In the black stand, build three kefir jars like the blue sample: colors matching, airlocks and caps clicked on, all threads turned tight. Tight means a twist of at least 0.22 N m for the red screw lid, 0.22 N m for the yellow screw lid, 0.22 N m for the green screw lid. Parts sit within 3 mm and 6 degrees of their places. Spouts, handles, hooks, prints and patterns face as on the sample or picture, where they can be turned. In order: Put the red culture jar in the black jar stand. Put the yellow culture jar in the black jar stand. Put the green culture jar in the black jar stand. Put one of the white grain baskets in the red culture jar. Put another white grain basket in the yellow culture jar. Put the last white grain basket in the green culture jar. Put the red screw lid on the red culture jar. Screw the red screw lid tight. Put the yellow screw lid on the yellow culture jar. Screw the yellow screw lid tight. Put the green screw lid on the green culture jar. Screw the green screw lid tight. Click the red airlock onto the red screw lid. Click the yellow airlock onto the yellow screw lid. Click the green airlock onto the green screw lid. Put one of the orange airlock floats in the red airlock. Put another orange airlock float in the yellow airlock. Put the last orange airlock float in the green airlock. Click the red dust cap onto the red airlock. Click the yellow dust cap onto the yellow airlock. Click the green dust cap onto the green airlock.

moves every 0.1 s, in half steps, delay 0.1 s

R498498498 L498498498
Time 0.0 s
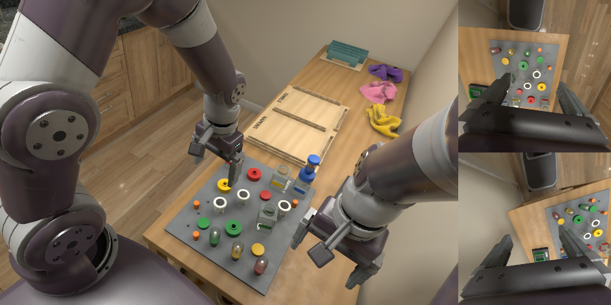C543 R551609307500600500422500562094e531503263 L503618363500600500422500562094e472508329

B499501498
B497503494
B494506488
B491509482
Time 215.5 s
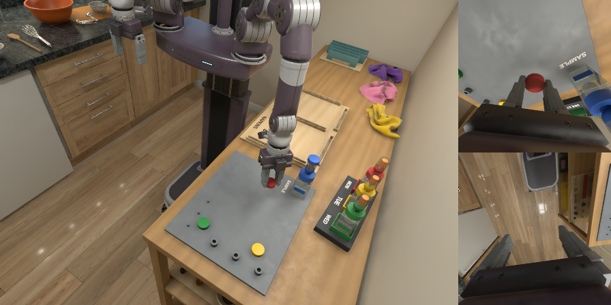C543 R427609478500600500585500448094e442504526 L552666400504599484597500523038e545545427

L544372508502494502500
L565382509500494500500
L585396510500494500500
L603412511502494500500
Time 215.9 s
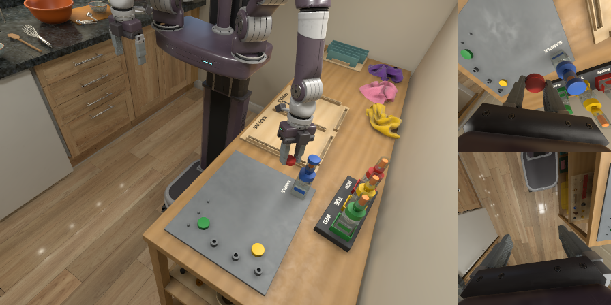C543 R427609478500600500585500448094e442504526 L564639401504599484596500527038e548524440

L617430512502494500500
L625450514502492498500
L631466516500492498500
L635480516500494498500
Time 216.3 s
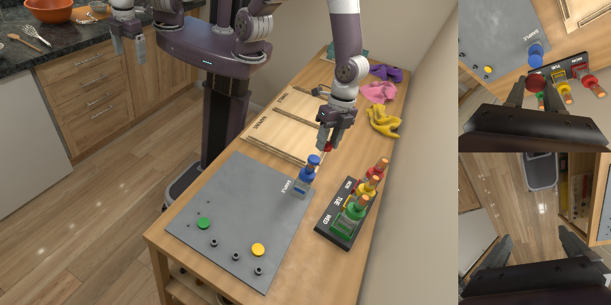C543 R427609479500600500585500448094e442504526 L589626403504599485595501532038e558518450

L635494516500494498500
L635506516500492498500
L635516516500492498500
L627524516500494498500
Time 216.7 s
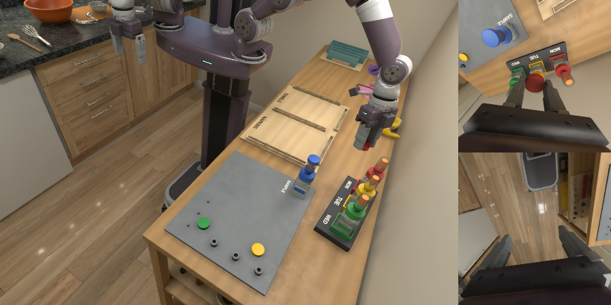C543 R427609479500600500585500448094e442504526 L618626406504599485593501536038e572526452

L613532513500494496500
L587532510
L552526507
L524518505498498498500
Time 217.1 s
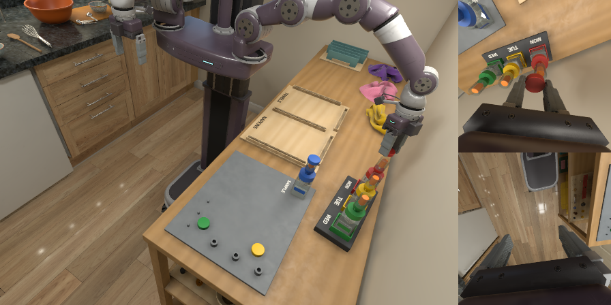C543 R427609479500600500585500448094e442504526 L640632408505599486592500539038e586541452

L506510504
L500504502
hold
hold
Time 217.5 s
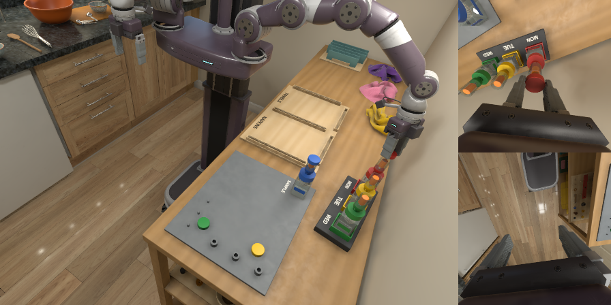C543 R427609479500600500585500448094e442504526 L642635408506599485592500540038e588545452

L498500502
hold
hold
hold
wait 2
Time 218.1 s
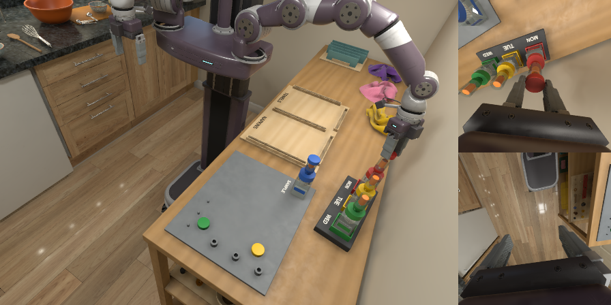C543 R427609479500600500585500448094e442504526 L642635408506599485592500540038e588545452

L498498500
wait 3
L496504502492500496500
L496510504484500493500
L498510506480500491500
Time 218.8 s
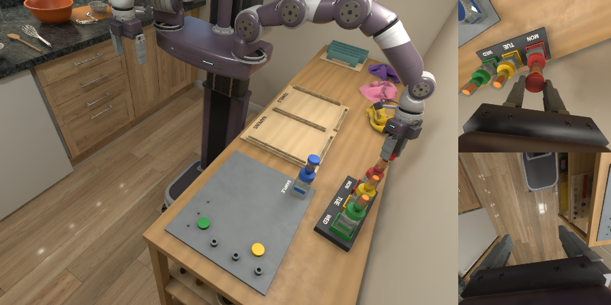C543 R427609479500600500585500448094e442504526 L642636408508598481592500540038e588545452

L498508506482500491500
L498508506488500495500
L498508502494500498500
L500504498
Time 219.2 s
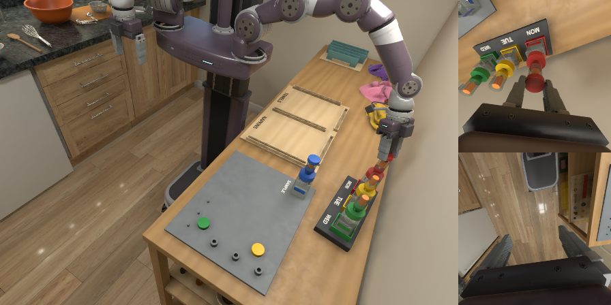C543 R427609479500600500585500448094e442504526 L642639409513595470592500540038e588541456

L500500496
L500498496
L500498496
L498500498506500502500
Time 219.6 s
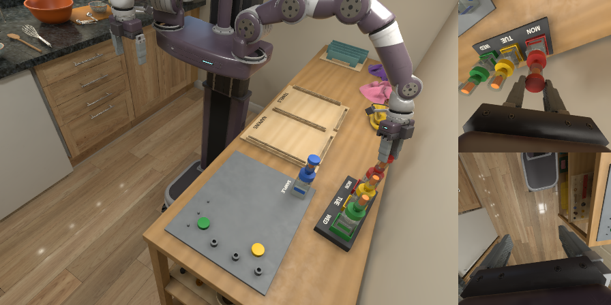C543 R427609479500600500585500448094e442504526 L642639408513595470592500540038e588542455

L498504500512500505500
L498504502518500509500
L498502502522500509500
L498500502516500505500
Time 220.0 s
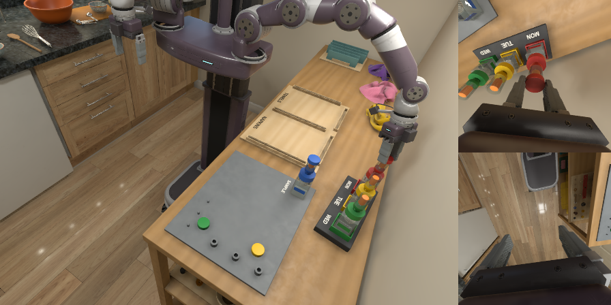C543 R427609479500600500585500448094e442504526 L642640408508598480592501540038e589546453

hold
hold
hold
L498500502
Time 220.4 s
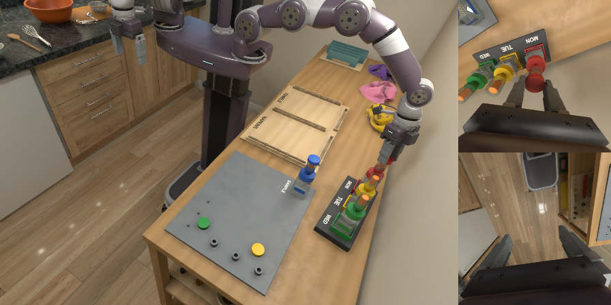C543 R427609479500600500585500448094e442504526 L642640408506599485592500540038e589549451

L498506502
L500512502
L500516502
L498524502
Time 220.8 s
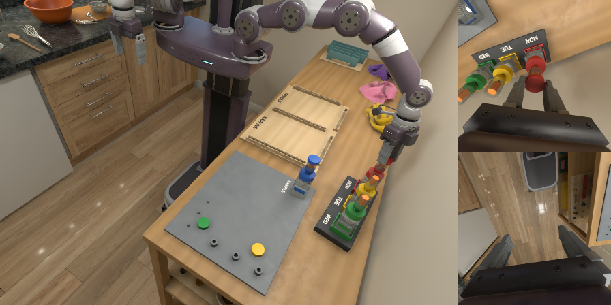C543 R427609479500600500585500448094e442504526 L642641408506599485592500540038e590549451

L498532500
L498534500
L498536500
hold
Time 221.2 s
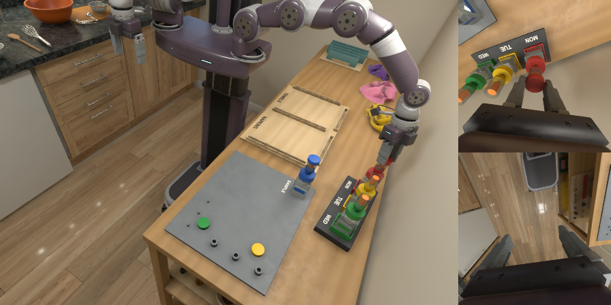C543 R426609479500600499585499448094e442504526 L642642408507598484592499540038e590551450

hold
L498528500
L498518500
L498510502
L498502502
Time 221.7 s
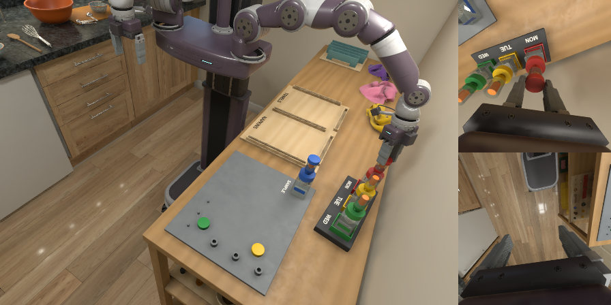C543 R426609479500600500585500448094e442504526 L642642408507599484592500539038e590550451

L496500502
hold
hold
L496500504502500502517
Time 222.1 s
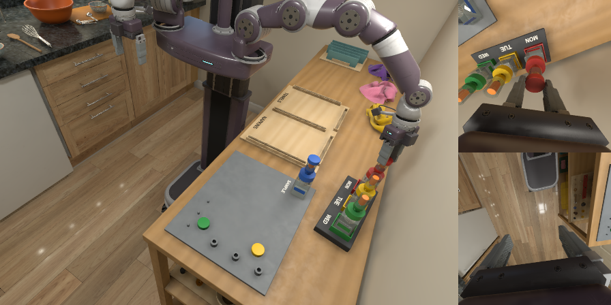C543 R427609479500600500585500448094e442504526 L642642408507599485592500540038e590549451

hold
hold
hold
L498494502
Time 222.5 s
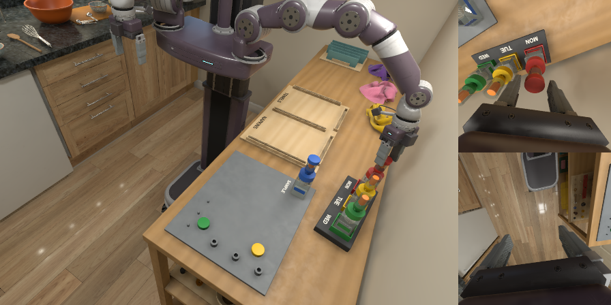C543 R427609479500600500585500448094e442504526 L642642408506599486592500540055e590550451

L498482502
L496464500
L488438497
L475422489
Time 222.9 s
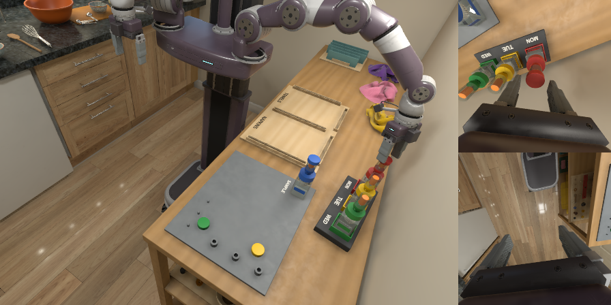C543 R427609479500600500585500448094e442504526 L642637408506599486592500540055e589547451

L447436471498498498500
L416460452
L397492441498498500500
L389518435496498500500
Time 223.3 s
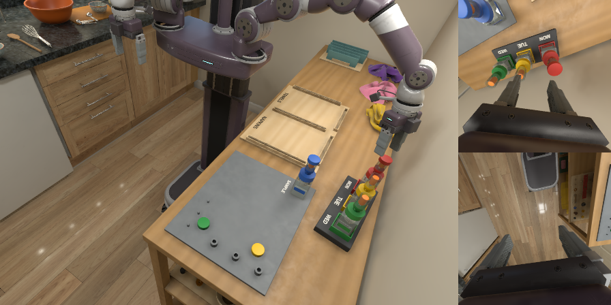C543 R427609479500600500585500448094e442504526 L628625400508598485591499541055e580535450

L389534435496498500500
L391544439496498500500
L393552439496498500500
L393554441496498500500
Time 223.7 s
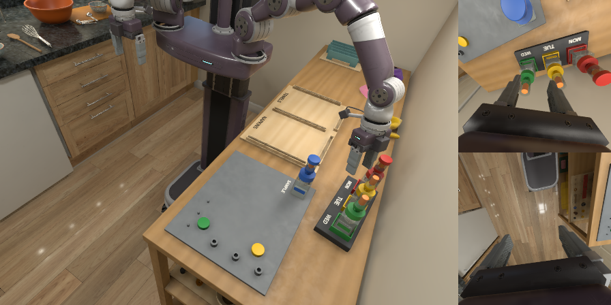C543 R427609478500600500585500448094e442504526 L605633386509598482591500542055e569533441

L395558441496498498500
L395562443496498498500
L397564443496498500500
L399566443496496500500
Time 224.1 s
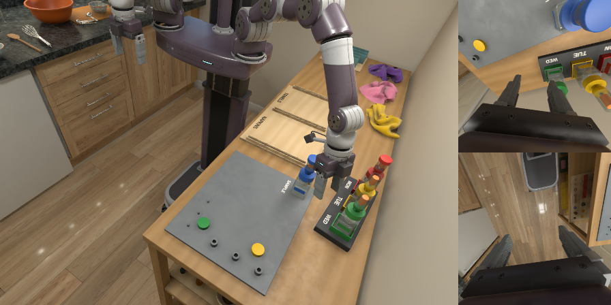C543 R427609478500600500585500448094e442504526 L582647373510598481590499544055e558540431

L399570445494496498500
L401570445494498498500
L403572447
L405574448496498498500
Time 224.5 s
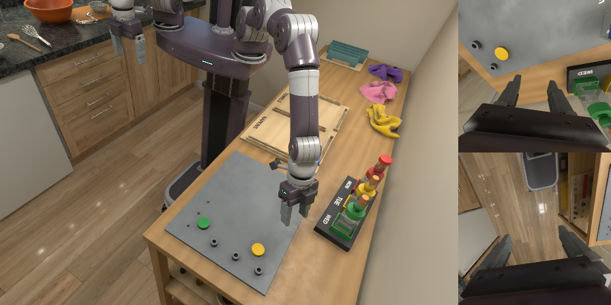C543 R427609478500600500585500448094e442504526 L561662360512597479589499546055e545554421

L414570452494498498500
L426564460494498500500
L453548474
L473532487
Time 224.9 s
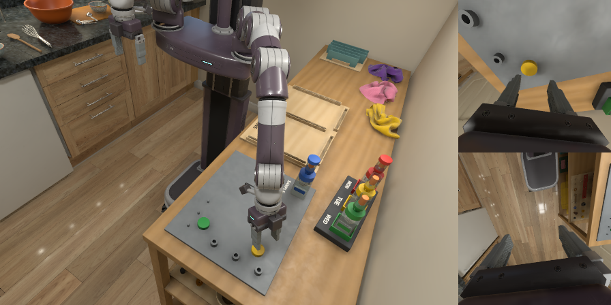C543 R427609478500600500585500448094e442504526 L543677350513596477588499548055e533573416

L488516497
L498508502498500500500
hold
hold
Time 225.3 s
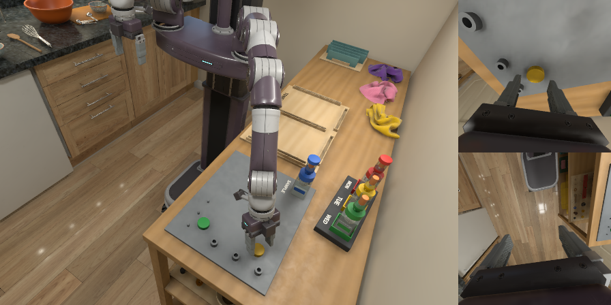C543 R427609478500600500585500448094e442504527 L541681349513596476588500548055e531580415

L498498502
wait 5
L502496504
hold
hold
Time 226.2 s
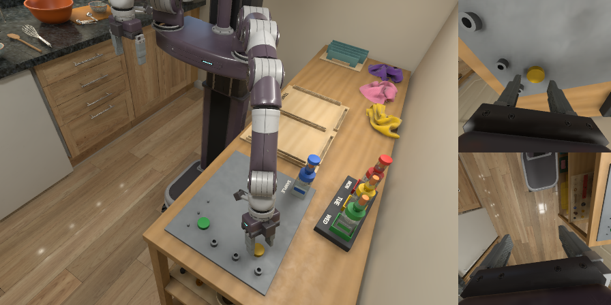C543 R427609478500600500585500448094e442504526 L541681348513596476588500548055e531580415

hold
L500516502
L500532502
L500526504
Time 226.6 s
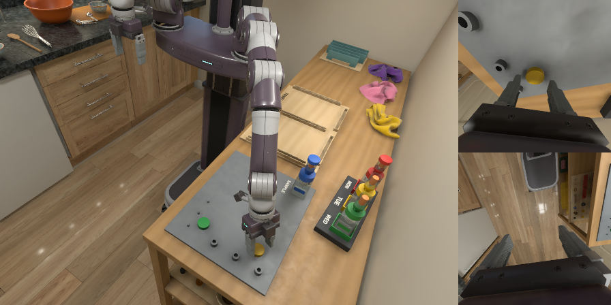C543 R427609479500600500585500448094e442504526 L542684349513596476588500548055e531582415

L500512502
hold
hold
hold
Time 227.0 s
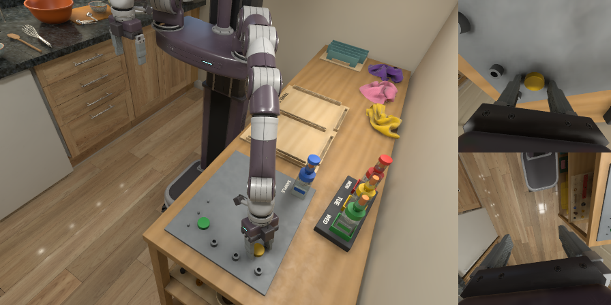C543 R427609478500600500585500448094e442504526 L542687348513596476588500548055e531587416

hold
L500498502500500500469
hold
hold
hold
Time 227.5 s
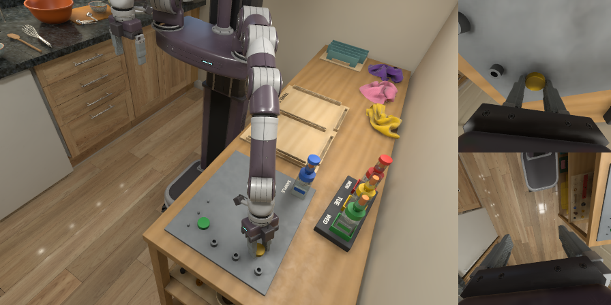C543 R427609478500600500585500448094e442504526 L542687348513596476588500548038e531587416

L500494504
L500480504
L502462504
L512432509
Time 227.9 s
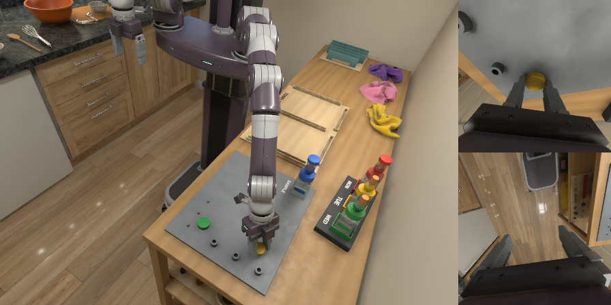C543 R427609478500600500585500448094e442504526 L542684349513596476588500547038e531585416

L531406517
L555396529
L576398540
L588406546
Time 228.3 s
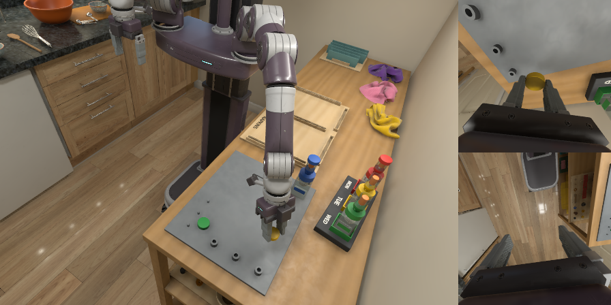C543 R427609478500600500585500448094e442504526 L551665353513596475588501547038e536565417

L596414547
L602422549
L607428551
L609434555
